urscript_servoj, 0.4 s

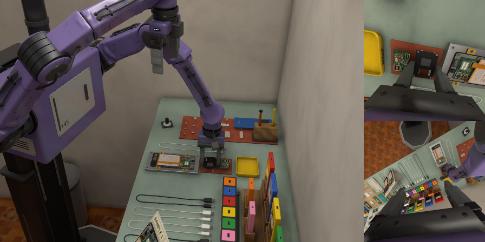R joints 143 -2 76 59 93 134 -168, 419 60 493, 0 0 -100, 0 100 0, 94. L joints 126 -8 -7 100 31 -33 97, 500 252 22, 0 0 -100, -96 -28 0, 49. Torso joints 749. Base. Camera 837 -819 955, -32 76 -56, 92 39 0
servoj([2.4894, -0.0318, 1.3243, 1.0223, 1.6310, 2.3314, -2.9373]) # right
rq_move(0) # right
servoj([2.2030, -0.1443, -0.1202, 1.7371, 0.5358, -0.5785, 1.7009]) # left
rq_move(123) # left
set_torso([0.749])
set_base([0.000, 0.000, 0.0000])

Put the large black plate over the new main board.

servoj([2.4900, -0.0300, 1.3254, 1.0252, 1.6314, 2.3304, -2.9352]) # right
servoj([2.2782, -0.1578, -0.1086, 1.8073, 0.5399, -0.5843, 1.7052]) # left
rq_move(145) # left
set_base([0.000, 0.000, -0.0002])
